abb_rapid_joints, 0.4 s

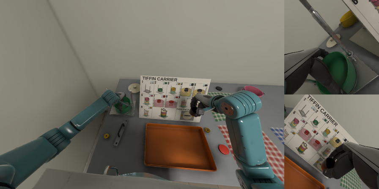R joints 19 25 -10 135 19 -105 25, 425 -241 202, 0 0 -100, 100 0 0, 37, tips 15 19 124, 21 71 126, 4 70 125. L joints 33 26 -41 93 12 -69 43, 540 188 51, 1 0 -100, -100 -3 -1, 96, tips 15 24 117, 22 -111 120, 4 -110 124. Torso joints 347. Base. Head 5 48. Camera 133 7 621, 67 6 -74, 9 -100 0
T_ROB_R: MoveAbsJ [19.2,25.3,-9.9,135.1,19.3,-105.4,25.3], vmax, fine, tool0;
T_ROB_R: g_MoveTo 36.6;
T_ROB_R: Set_thumb [15.4,19.0,124.3];
T_ROB_R: Set_index [21.3,70.8,125.6];
T_ROB_R: Set_middle [4.4,70.4,125.2];
T_ROB_L: MoveAbsJ [32.7,26.2,-40.7,93.4,12.1,-69.1,42.6], vmax, fine, tool0;
T_ROB_L: g_MoveTo 96.0;
T_ROB_L: Set_thumb [15.5,23.8,117.1];
T_ROB_L: Set_index [22.2,-110.9,119.9];
T_ROB_L: Set_middle [4.2,-109.8,124.1];
Set_torso [347.2];
Set_base [0.0,0.0,0.0];
Set_head [5.1,48.0];

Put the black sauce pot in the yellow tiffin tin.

T_ROB_R: MoveAbsJ [19.3,25.3,-9.9,135.0,19.3,-105.4,25.3], vmax, fine, tool0;
T_ROB_R: g_MoveTo 21.6;
T_ROB_R: Set_thumb [16.4,34.9,120.6];
T_ROB_R: Set_index [20.4,60.4,123.3];
T_ROB_R: Set_middle [4.2,65.1,124.2];
T_ROB_L: MoveAbsJ [32.6,26.0,-40.7,92.6,11.9,-68.4,42.5], vmax, fine, tool0;
T_ROB_L: Set_thumb [12.5,8.9,122.1];
T_ROB_L: Set_index [20.8,-89.1,125.4];
T_ROB_L: Set_middle [4.6,-91.7,126.1];
Set_base [0.0,-0.1,0.0];
